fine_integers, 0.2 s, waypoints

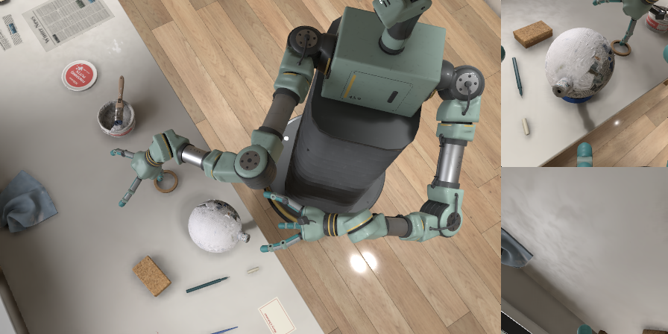R 434 -646 62, 28 -52 -81, 58 76 -29, 142, tips 0 -97 137, 84 48 137, -84 49 137. L 504 -190 227, 10 -90 -42, -73 -35 58, 142, tips 0 82 147, 71 -41 146, -71 -41 147. Camera 830 -220 1493, -35 -5 -94, -24 97 4
43361,-64618,6213,7320,25351,-6103,14210,0,-9716,13712,8375,4840,13693,-8401,4876,13723,50438,-19002,22700,19138,-7724,6168,14210,0,8165,14663,7100,-4099,14621,-7091,-4059,14708

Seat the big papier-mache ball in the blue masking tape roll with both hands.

40837,-70955,6316,8795,25073,-6530,14210,0,-9709,13716,8453,4889,13620,-8400,4866,13731,50453,-18979,22696,19134,-7725,6167,14210,0,8213,14661,7106,-4104,14614,-7027,-3978,14724
